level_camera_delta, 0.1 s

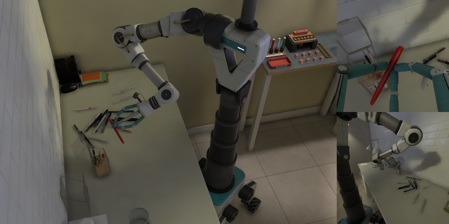R -242 1348 1203, -85 49 -19, 17 61 78, 7, tips 0 -15 199, 7 5 198, -3 5 199. Base. Camera 1554, 0 72 69, 100 0 0

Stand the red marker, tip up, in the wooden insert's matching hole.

R493484483518481523493t500507498i495497498m506494497 B500500500
